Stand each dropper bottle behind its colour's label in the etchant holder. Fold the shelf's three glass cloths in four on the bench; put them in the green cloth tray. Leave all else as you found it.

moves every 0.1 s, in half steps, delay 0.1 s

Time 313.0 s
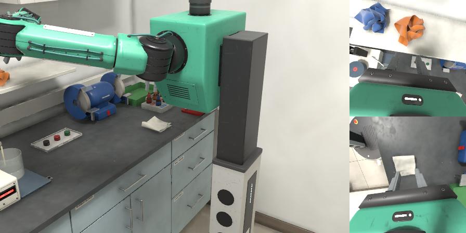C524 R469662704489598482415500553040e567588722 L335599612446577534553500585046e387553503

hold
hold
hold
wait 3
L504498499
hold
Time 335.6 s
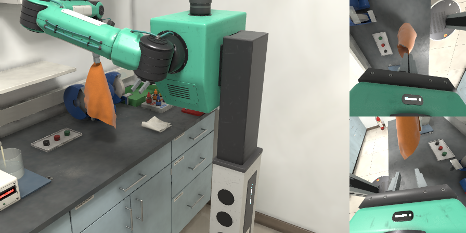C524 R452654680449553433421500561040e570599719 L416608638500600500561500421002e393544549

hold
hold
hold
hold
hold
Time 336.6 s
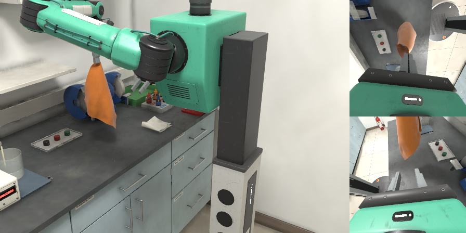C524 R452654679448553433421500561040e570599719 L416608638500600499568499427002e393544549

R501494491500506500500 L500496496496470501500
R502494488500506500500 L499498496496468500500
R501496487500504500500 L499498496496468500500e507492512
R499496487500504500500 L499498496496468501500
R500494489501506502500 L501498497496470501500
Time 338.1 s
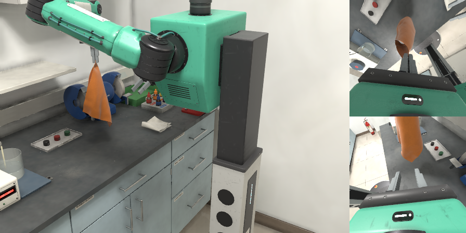C524 R453652672439553441431500572040e575596719 L415608638505599487600496509002e396540554

R502494488501504502500 L501498497494470500500
R502496488501504502500 L501498497496468501500
R502496488500506500500 L501498497496468501500
R500494489500506500500 L500498496496468500500
R502496488500504500500 L500498496496470500500
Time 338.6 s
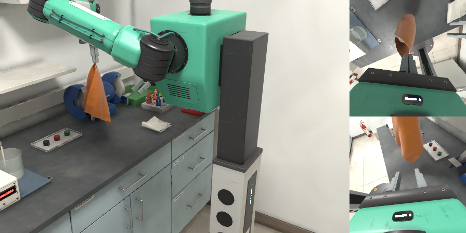C524 R453651670435553445435500576040e576595719 L415608638509598484592498538002e398538555

R502496488500506500500 L501498497496470501500
R502494488502506499500 L501498497496468501500e506494509
R502494488500504500500 L501498497497468497500
R502496488500504500500 L501498497498470494500
R499496487500506500500 L500500496499470492500
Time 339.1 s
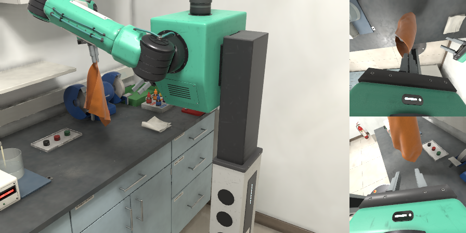C524 R454650667433553448439500579040e576593719 L415608638515598484577499564002e398537556

R499494487500506500500 L502498495498470490500
R501496487500506500500 L502498495500470489500
R502496488 L501498497500470489500e494506491
R502496488502504499500 L501498497498470490500
R502496488502506499500 L503498497499470492500
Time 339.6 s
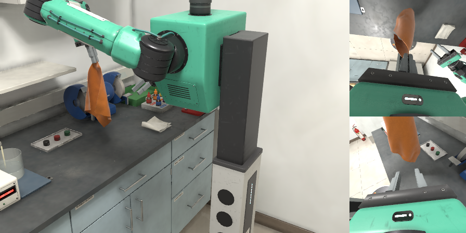C524 R453650665430553451443500582040e576592719 L415608638528595489555494584002e396539553

R502496488500506500500 L502500495501470491500
R501496487500506500500e493494503 L500498496500470489500
R501494487500506500500 L501498497498470490500
R502494488500504500500 L501498497498470490500
R502496488500504500500 L501498497500470489500
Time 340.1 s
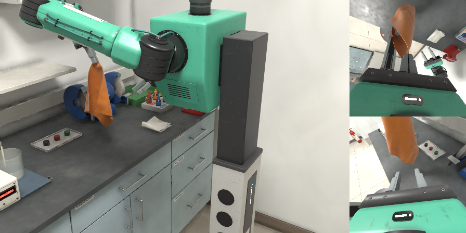C524 R454649663428553455447500585040e576591719 L415608638539592497527491596002e394541548

R502496488500506500500 L501498497500470489500
R501496487500506500500 L499498498499470492500e496502484
R501496487500504500500 L499498498499470492500
R502496488500504500500 L501498497500470489500
R500494489500506500500 L501498497500470489500
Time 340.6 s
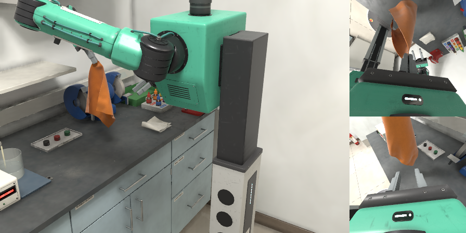C524 R454648660426553458451500587040e576593719 L415608638546588509498491600002e392542542

R501496487502506499500 L499498498498470490500
R502496488503506501500 L497498499498470490500e496498480
R502496488 L499498498500470489500
R502496488500504500500 L499496498501470491500
R501494487500506500500 L497498499499470492500
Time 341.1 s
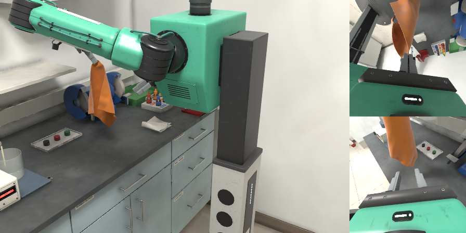C524 R454648658424553463456499590040e577595718 L415608639550584522468494595002e390542536

R501494487500506500500 L499498498498470490500
R503498490500506500500 L497498497498470490500e493512477
R503496490500506500500 L497498497501472491500e490520476
R503496490 L499498498502476493500
R501496491500502500500 L501498497500484494500
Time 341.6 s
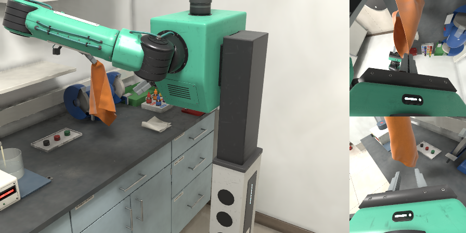C524 R455647656422553467461500592040e578599717 L414608639549579535443499582002e389544529

L501498497499492498500
hold
L501498497500500500500
hold
hold
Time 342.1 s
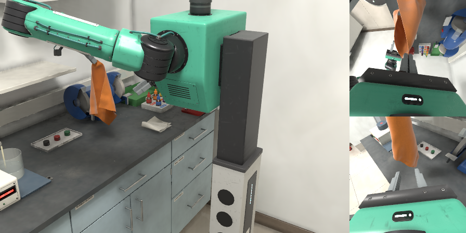C524 R454647655422553467461500592040e578600717 L414608639549579538439500579002e389544528

hold
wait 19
R494502491500504500500 L498498501500494500500
R488504485501508502500 L493498505500486500500
R482506481501512502500 L490498508500480500500
R477506479499516503497 L489498511500474500500
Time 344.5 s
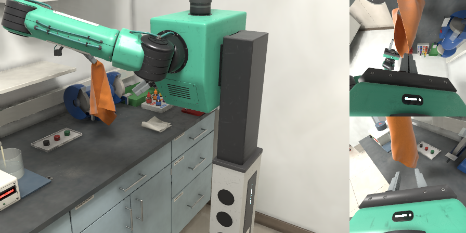C524 R453647654421553469464500593040e576603716 L413608640547579540435500576002e389544527

R474506478499516503500 L487498511501472502500
R477506479501516504500e468558480 L487498511501472502500
R477506479501518504500 L487498511502474499500
R477506479499518503500 L487498511502474499500
R474506478499516503500 L487496511500472500500
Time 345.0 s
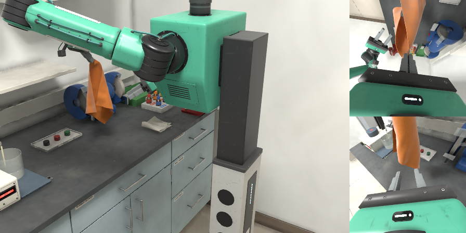C524 R446650649416551482478499598037e570620710 L409608644535579550418500557002e390539527

R474508478499516503500 L487498511500472500500
R477508479499516503500 L489498511501472502500
R477506479501516504497 L489498511501474502500
R477508479501516504500 L487496511500474500500e522460523
R479508478499516503500 L487498510500474500500
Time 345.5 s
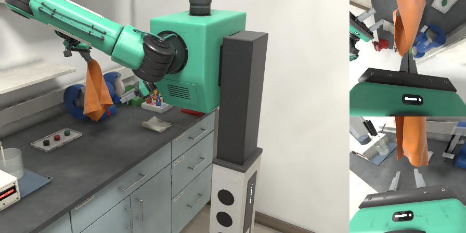C524 R439652643413548494494500600034e561636700 L405608648521579558406500534002e394530529

R483504483499514503500 L490498506501478502500
R489504489501508502500 L495498504500486500500
R495502493500504500500 L498498501500492500500
hold
hold
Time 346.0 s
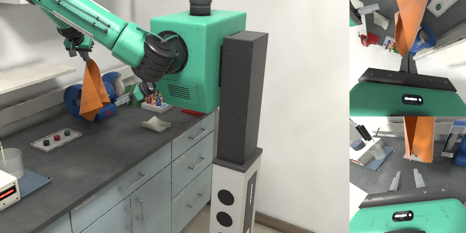C524 R435654640412547503504500600034e556645692 L403608650511579561402500518002e400521534

hold
hold
L502498499
hold
L504498499
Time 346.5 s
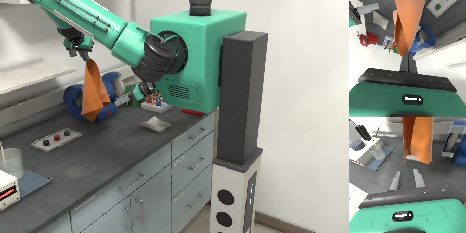C524 R434654640412547503504500600034e556645692 L403608650511579561402500517002e400521534

L504498499
hold
hold
hold
hold
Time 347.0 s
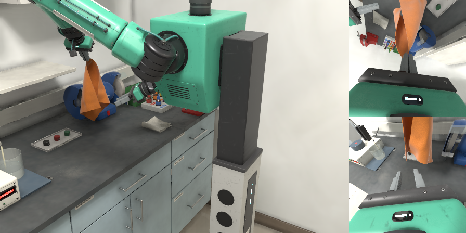C524 R434654640412547503504500600034e556645692 L403608650511579561402500517002e400521535

hold
hold
hold
hold
hold
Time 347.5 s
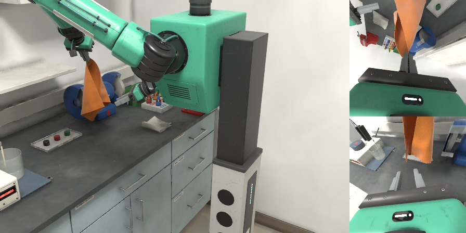C524 R434654640412547503504500600034e556645692 L403608650511579561402500517002e400521535

hold
hold
hold
hold
hold
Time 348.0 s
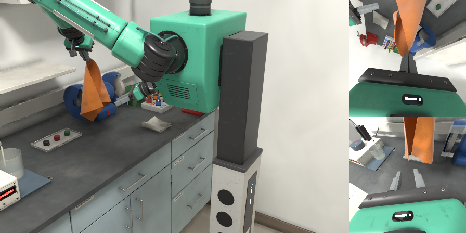C524 R434654640412547503504500600034e556645692 L403608650511579561402500517002e400521535

hold
hold
hold
hold
hold
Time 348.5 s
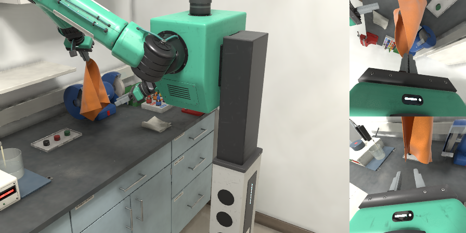C524 R434654640412547503504500600034e556645692 L403608650511579561402500517002e400521535

hold
hold
hold
hold
hold
